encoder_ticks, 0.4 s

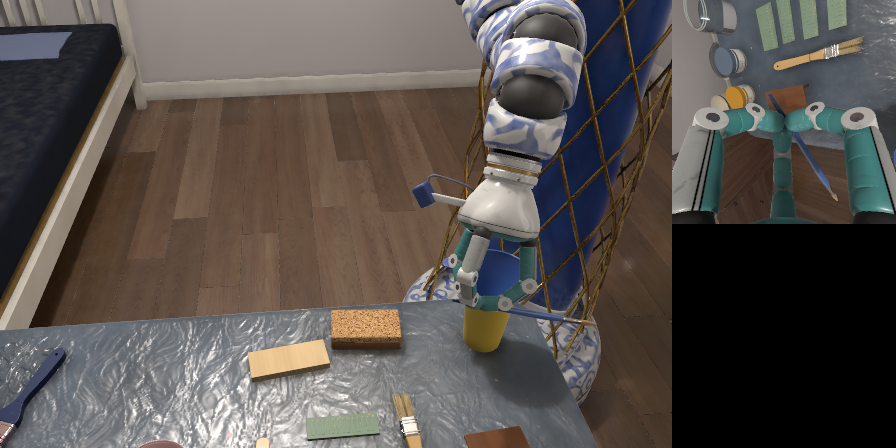R joints -27 10 -14 24 -34 -31 -158, 757 226 233, 51 13 -85, -86 2 -51, 2, tips 0 -8 132, 9 5 132, -8 2 133. Torso joints 678. Camera 1243 419 732, -61 -51 -60, -64 77 0
1737,2167,1893,2317,1660,1690,252,2,0,-8,132,9,5,132,-8,2,133,678

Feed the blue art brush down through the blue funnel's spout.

1572,2139,1977,2368,1660,1707,178,1,0,-4,128,1,0,127,1,0,127,678
